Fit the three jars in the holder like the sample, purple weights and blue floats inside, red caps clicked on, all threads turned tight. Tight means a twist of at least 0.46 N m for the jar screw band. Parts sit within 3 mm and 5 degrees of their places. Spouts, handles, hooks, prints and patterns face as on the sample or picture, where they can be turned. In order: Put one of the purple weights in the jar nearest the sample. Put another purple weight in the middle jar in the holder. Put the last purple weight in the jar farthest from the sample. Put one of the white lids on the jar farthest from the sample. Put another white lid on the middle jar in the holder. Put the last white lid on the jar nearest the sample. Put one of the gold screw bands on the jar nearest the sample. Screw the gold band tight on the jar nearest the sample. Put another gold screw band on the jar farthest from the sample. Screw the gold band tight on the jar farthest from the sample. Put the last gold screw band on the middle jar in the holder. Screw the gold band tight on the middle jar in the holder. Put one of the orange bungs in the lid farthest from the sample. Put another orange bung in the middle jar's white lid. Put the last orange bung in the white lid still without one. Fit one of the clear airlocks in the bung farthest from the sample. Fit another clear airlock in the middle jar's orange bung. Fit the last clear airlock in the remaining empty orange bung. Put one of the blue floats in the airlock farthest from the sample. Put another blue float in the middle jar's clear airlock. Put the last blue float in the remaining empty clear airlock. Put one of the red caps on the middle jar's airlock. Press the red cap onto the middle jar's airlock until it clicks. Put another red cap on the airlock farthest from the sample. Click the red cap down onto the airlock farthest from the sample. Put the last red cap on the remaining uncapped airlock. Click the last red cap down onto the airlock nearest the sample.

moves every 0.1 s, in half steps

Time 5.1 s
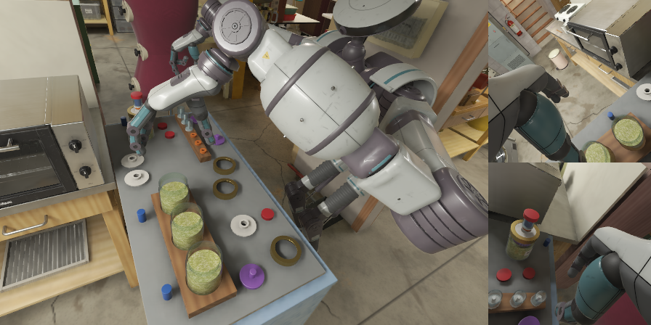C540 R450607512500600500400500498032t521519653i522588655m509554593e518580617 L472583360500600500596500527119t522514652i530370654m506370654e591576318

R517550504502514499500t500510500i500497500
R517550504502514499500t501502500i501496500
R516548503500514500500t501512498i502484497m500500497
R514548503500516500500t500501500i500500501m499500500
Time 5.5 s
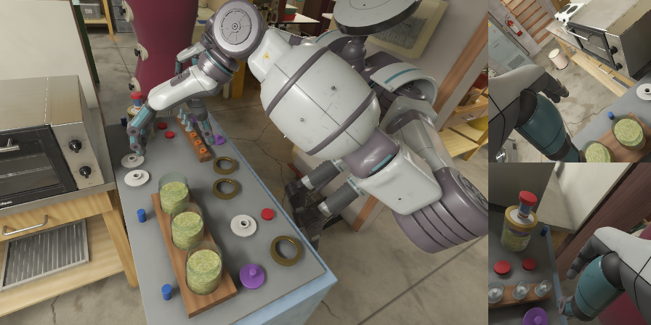C540 R454619513500600500401500511018t522529653i523581654m509554592e518584618 L472583360500600500596500527119t522514652i530370654m506370654e591576318

R517548504500516500500t500499500i500503500m500500501
R517548504500514500500t500498501i499509501m500500502
R517548504500514500500t500500501
R515548505500514500500
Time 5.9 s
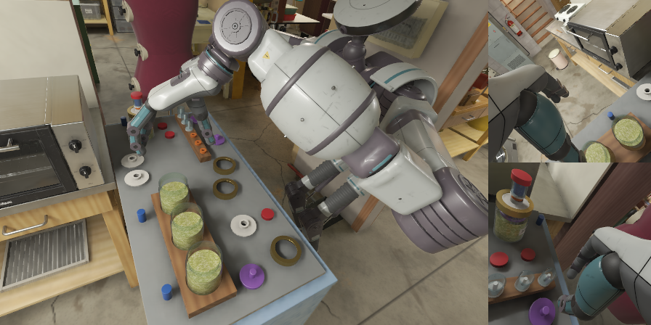C540 R457629514500600500402500520019t522530653i523584654m509554593e518588618 L472583360500600500596500527119t522514652i530370654m506370654e591576318

R514546503500514500500
R514542503500512500500
R510538503502510499500e494506496
R507534502502508499500
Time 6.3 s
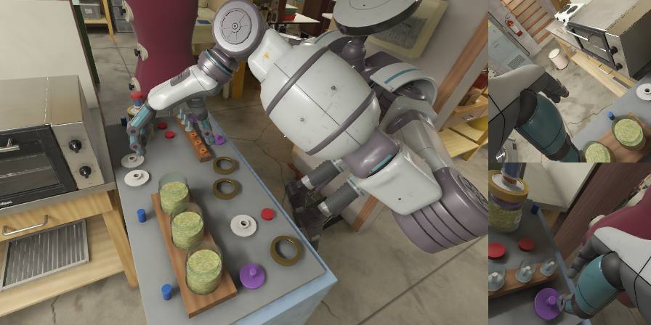C540 R460639515500600500405500531019t522531654i523585655m509554593e518591617 L472583360500600500596500527119t522514652i530370654m506370654e591576318

R504530500
R503526501500502500500
R503526501
R503520501
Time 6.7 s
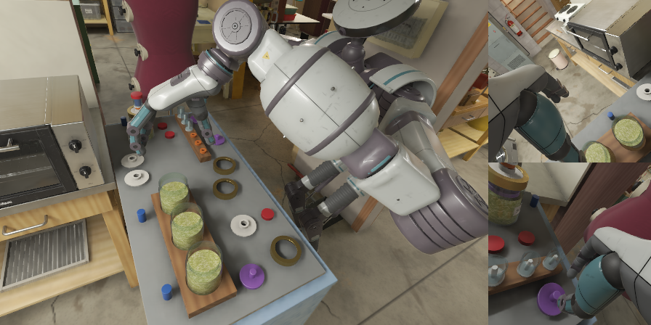C540 R461645515500600501406500533019t522531654i523585655m509554593e518593617 L472583360500600500596500527119t522514652i530370654m506370654e590576318

R500510500
hold
hold
hold
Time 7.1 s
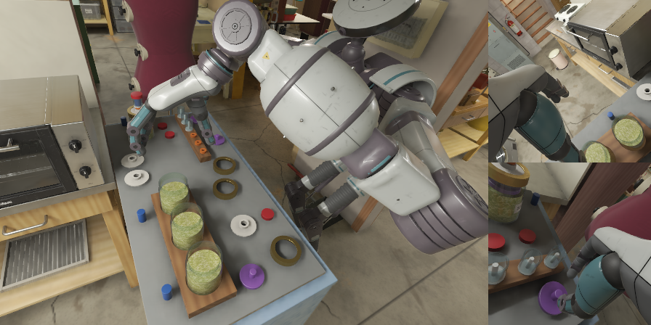C540 R461647515500600501406500533019t522531654i523585655m509554593e518594617 L472583360500600500596500527119t522514652i530370654m506370654e590576318

R500518500
R500536500497502499500
R501550502
R501550502500500500500
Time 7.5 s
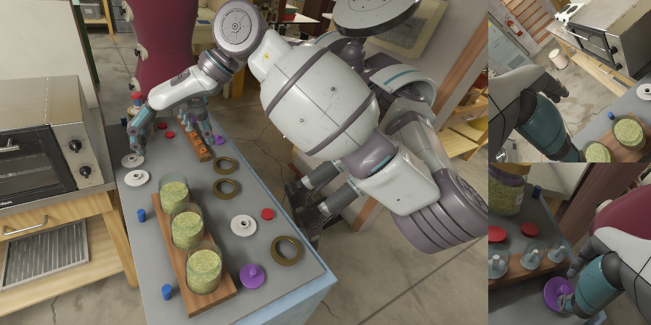C540 R461655515501600500406501534019t522531654i523585655m509554593e518596617 L472583360500600500596500527119t522514652i530370654m506370654e590576318

R500542500
R500530500
R502518499
hold
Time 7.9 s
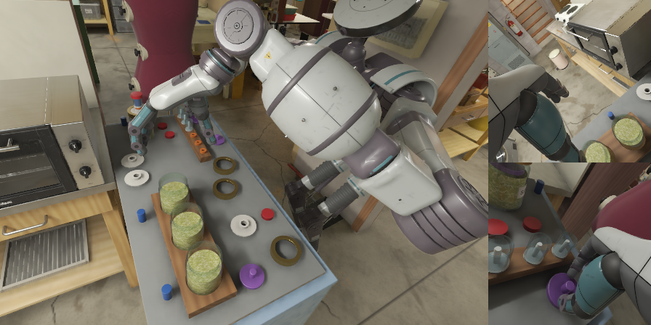C540 R462658515501600500406501533018t521532653i523586655m509554593e519598617 L473582360499600500596500527119t522514652i530370654m506370654e590576318

hold
Ri500498500
R500514500t500502500i499500500
R500502500t500505500
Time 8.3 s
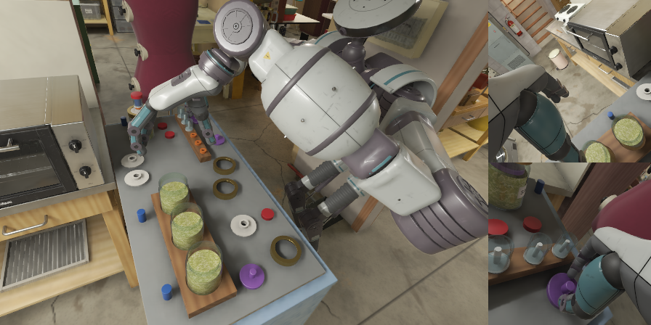C540 R462658515501600499406501533018t521532653i522586655m509554593e519598617 L472583360499600500596500527119t522514652i530370654m506370654e590576318

R502488499
R499486498t500505500
Rt500504500
Rt500504500
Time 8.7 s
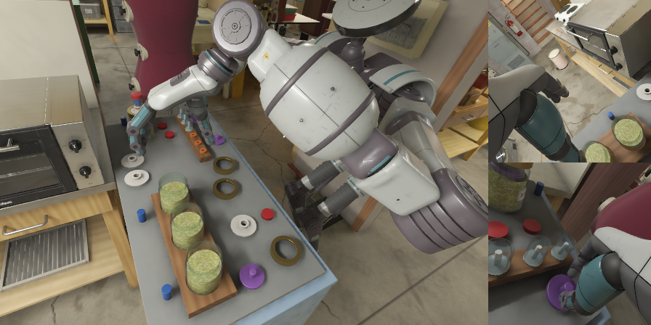C540 R462656515501600500406501533012t521538653i522586655m509554593e518598617 L472583360500600500596500527119t522514652i530370654m506370654e590576318

Rt500504500
Rt500504500
Rt500504500
Rt500504500
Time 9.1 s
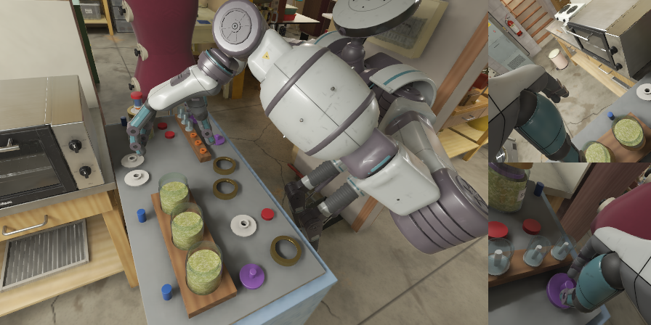C540 R461656515500600500406500533008t521542653i522586655m509554593e518598617 L472583360500600500596500527119t522514652i530370654m506370654e590576318

Rt500504500
Rt500505500
Rt500505500
Rt500505500
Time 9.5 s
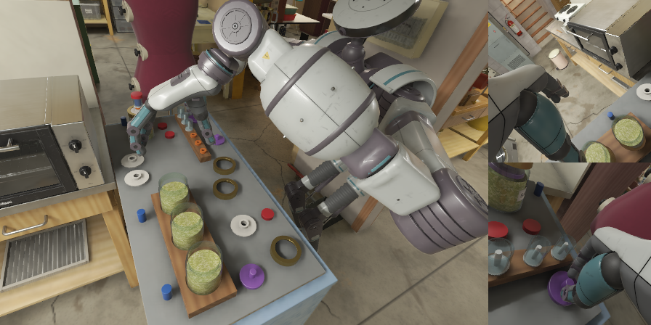C540 R462656515500600500406500533004t521546654i522586655m509554593e518598617 L472583360500600500596500527119t522514652i530370654m506370654e590576318

Rt500505500
Rt500502499i500498500
Rt500504498i501494499m500500498
Rt501507497i502490498m500499496
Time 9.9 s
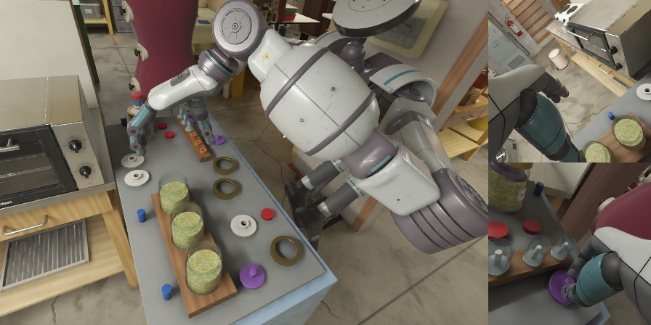C540 R461656515500600500406500533000t522550653i522585655m509554593e518598617 L472583360500600500596500527119t522514652i530370654m506370654e590576318

Rt501508497i502490498
Rt501509497i501491498m500500496
Rm500500496
Rm500500496
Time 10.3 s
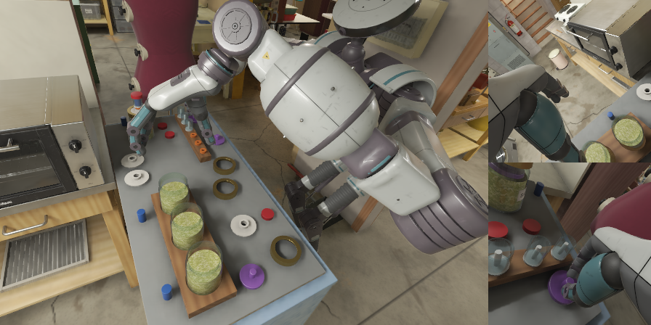C540 R461656515500600500406500533000t522550653i523584654m509554587e518598617 L472583360500600500596500527119t522514652i530370654m506370654e590576318

Rm500500496
R500492500
R501478502m500500496
R502458499e499478503
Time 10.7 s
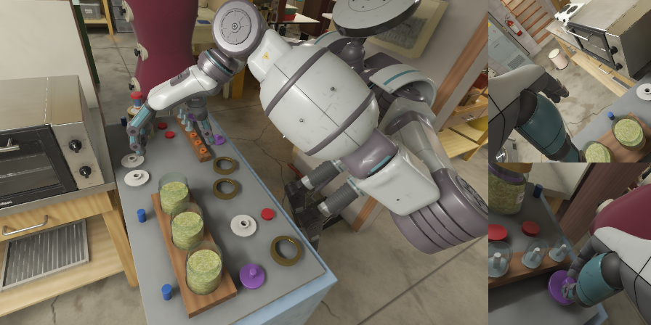C540 R462653515500600500406500534000t522550653i523584654m509554582e518597617 L472583360500600500596500527119t522514652i530370654m506370654e590576318

R501440497m500500497
R501426485500496500500m500501498
R502416465499490498500
R501420440500484500500m500502498
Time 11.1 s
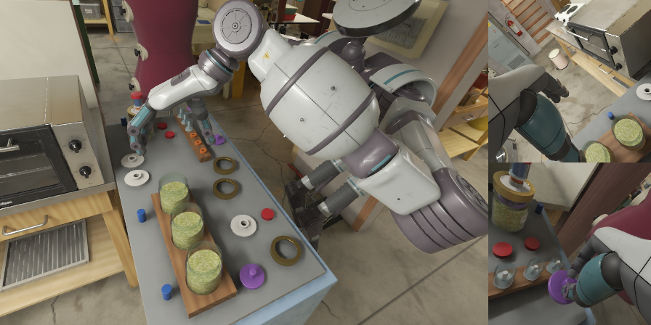C540 R462639511500600499405501530000t522550653i523584654m509555580e516591615 L472583360500600500596500527119t522514652i530370654m506370654e590576318

R501440416502480499500
R501464401502476499500e443486429
R502478392500474500500e445488429
R503484390498472501500
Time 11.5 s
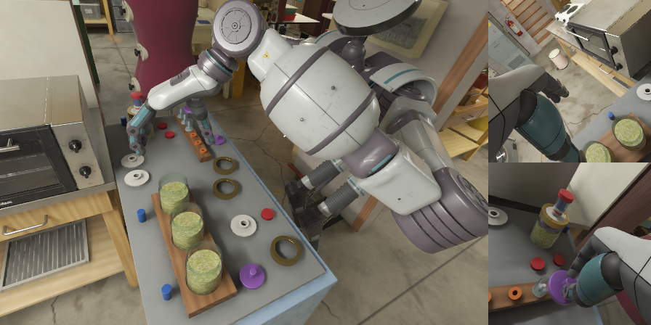C540 R462629488501600501401501511000t522550653i523584654m509556578e504588601 L472583360500600500596500527119t522514652i530370654m506370654e591576318

R503486390498472501500
R503482390498472501500
R503486390498472501500
R503486390498472501500
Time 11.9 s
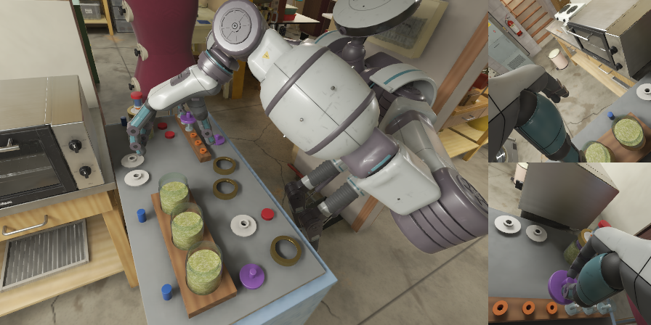C540 R463626467501600501400501492000t522550653i523584654m509556578e494587584 L472583360500600500596500527119t522514652i530370654m506370654e590576318

R503486390498472501500
R504486392498474501500
R502486392498474501500
R501484390498472501500
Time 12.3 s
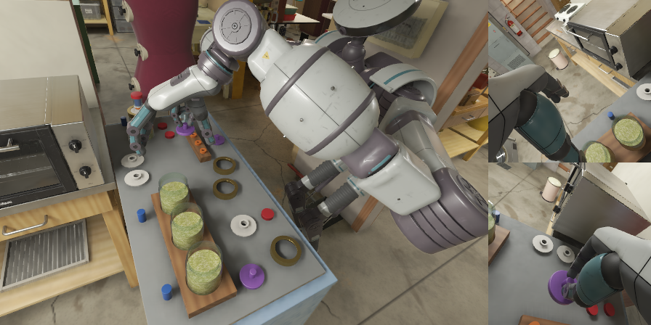C540 R464623440501600501405501470000t522550653i523584654m509556578e487586565 L472583360500600500596500527119t522514652i530370654m506370654e590576318

R503484390498472501500
R503486390498472501500
R501486390498472501500
R501486390498472501500
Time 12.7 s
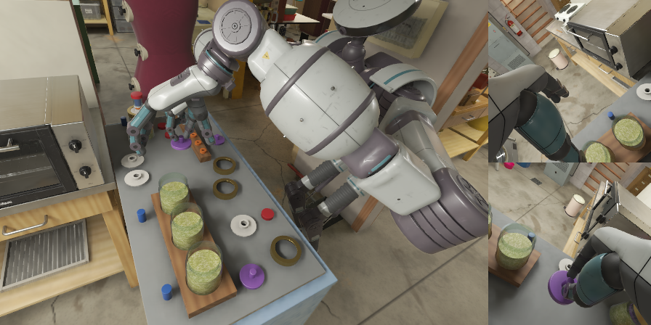C540 R464620419501600501412501453000t522550653i523584654m509556578e483585546 L472583360500600500596500527119t522514652i530370654m506370654e590576318

R502486392498472501500
R503488394497474499500
R501492395497474499500
R501498406496476501500
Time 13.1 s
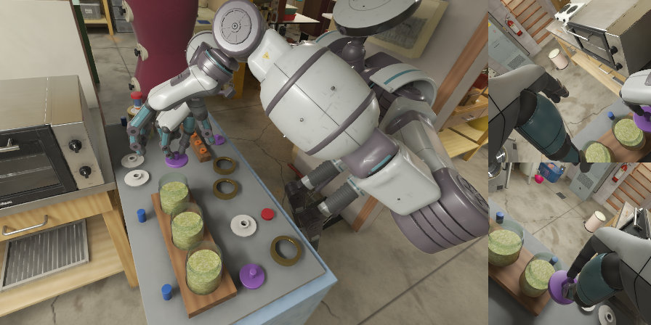C540 R465618393502600501425502434000t522550653i523584654m509556578e483583526 L472583360500600500596500527119t522514652i530370654m506370654e590576318

R500500421496480501500
R500504442498486501500
R499506462498490501500
R499508479
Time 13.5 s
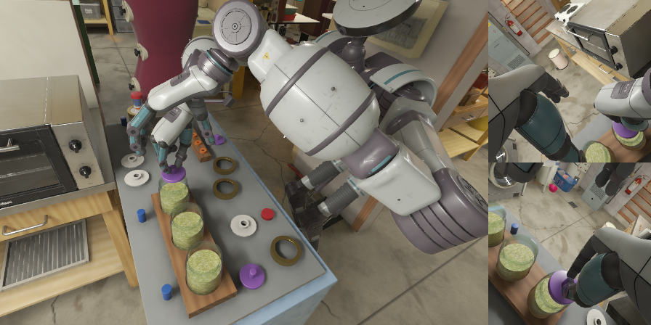C540 R465619382501600501432502427000t522550653i523584654m509556578e484584515 L472583360500600500596500527119t522514652i530370654m506370654e590576318

R499504492498498501500
hold
R501498502498500501500
hold
